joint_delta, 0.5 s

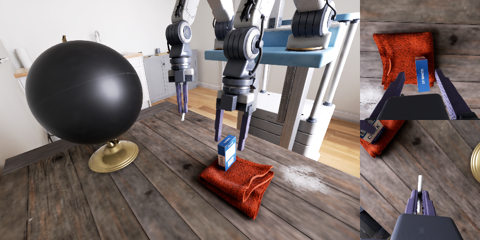R joints -19 45 97 9 28 -31, 753 -5 135, 14 12 -98, 67 -74 0, 8. L joints 1 47 102 -3 22 9, 765 200 102, 16 2 -99, 13 -99 0, 59. Torso joints 736. Camera 1092 426 381, -53 -71 -46, -77 63 -9

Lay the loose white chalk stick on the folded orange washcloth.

R400506460420497782498 L606439484541578358500
